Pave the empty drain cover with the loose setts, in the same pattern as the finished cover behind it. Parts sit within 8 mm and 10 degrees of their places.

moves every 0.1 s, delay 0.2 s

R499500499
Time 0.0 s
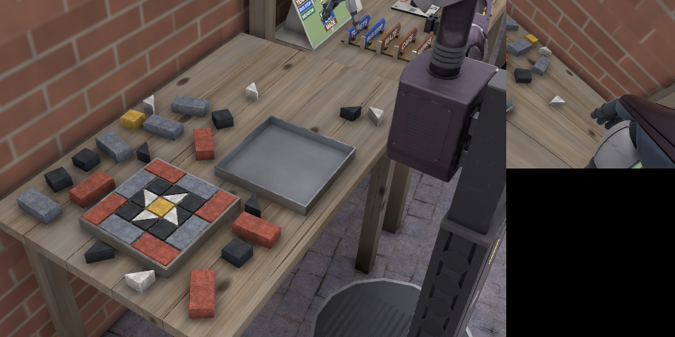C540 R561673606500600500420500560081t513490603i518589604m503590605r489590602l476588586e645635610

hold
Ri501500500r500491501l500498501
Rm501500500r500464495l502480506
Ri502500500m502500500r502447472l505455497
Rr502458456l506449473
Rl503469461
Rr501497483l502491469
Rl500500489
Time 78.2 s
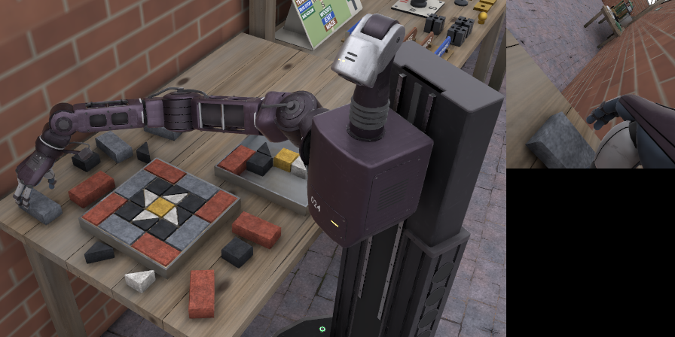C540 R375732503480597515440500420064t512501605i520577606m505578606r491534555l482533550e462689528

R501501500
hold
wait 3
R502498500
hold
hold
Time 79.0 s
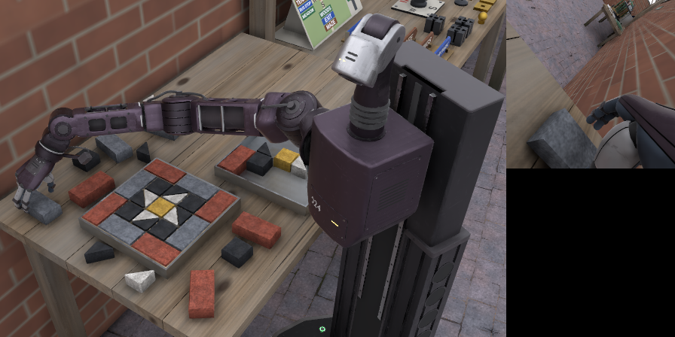C540 R375734504479597516440500420064t512501605i520577606m505578606r491534555l482532550e461690527

hold
R500508501t500505500i500496500m500496500
R498515503
R498515502499500500500i500496500m500495500
R499508500t500504500i500496500m500495500
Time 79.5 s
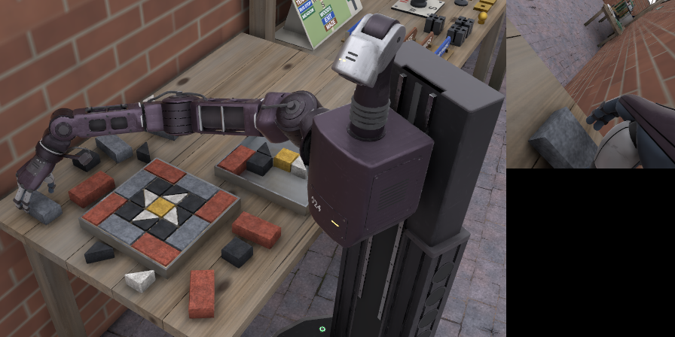C540 R375735504480597516440500420060t513503605i520575606m505576606r491534555l482532550e461690527

Rt500504500i500496500m500495500
Rt500504500i500496500m500495500
Rt500504500i500495500m500495500
Rt500504500m500500499
Rt500503500i500499500m500498499
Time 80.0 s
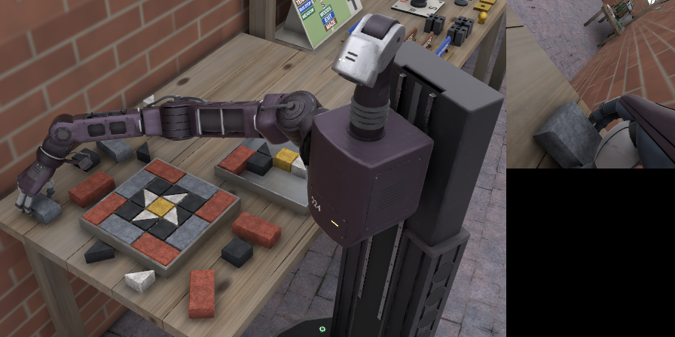C540 R374739504479597515440500420048t513509605i520569606m505569606r491534555l482532550e461692524

Rt501510499i499497499m500494498r500500499l500501499
Rt501517498i499493499m500491498r500500497l501500498
Rt501518497i499491499m500490498l501500498
Rt501519497i499490499m500489498l501500498
Rr500500498l501500498
Rt501518497r500500498
R502496500r500500498l500500498
R502490500
R501481500m499489498r500500498l500500498
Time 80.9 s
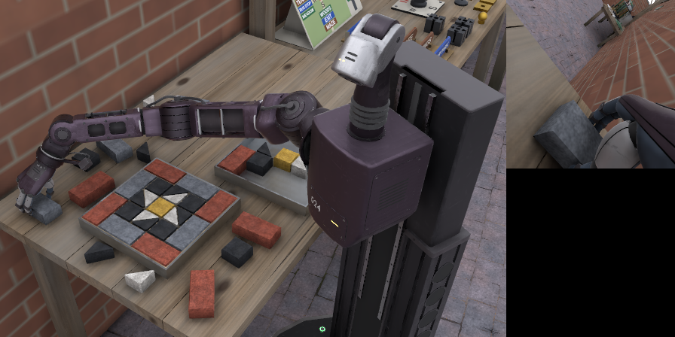C540 R374739505480597515440500420045t513511604i520568605m506568605r492534552l483533546e461692524

R501471499
R502466499
R502466499t500519497r500501498l500501499
R502472500
R502479500
